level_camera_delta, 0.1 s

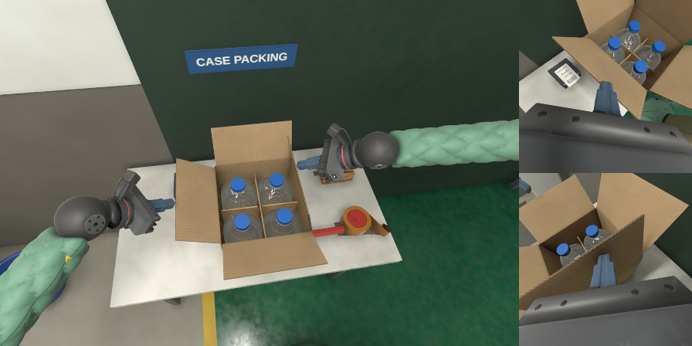R 143 634 425, -74 64 21, 27 0 96, 0. L -215 634 297, 50 71 49, 68 2 -73, 0. Camera 1014, 3 85 53, 100 -3 0

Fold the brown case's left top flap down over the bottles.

R461522499499500496500 L471529500505485494500
